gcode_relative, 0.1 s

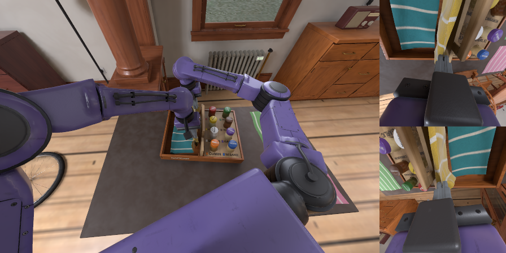R 530 -258 158, -13 -23 -97, 46 85 -26, 2. L 376 -173 155, -13 -22 -97, -46 -85 26, 2. Base. Head -25 55. Camera 115 -31 640, 52 -24 -82, -42 -91 0

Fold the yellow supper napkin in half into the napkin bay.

T1 G91 G1 X2.2 Y4.7 Z-4.2 A-0.5 B0.3 C0.0 S3.0
T2 G91 G1 X2.2 Y4.1 Z-4.7 A-0.7 B0.3 C0.2 S3.1
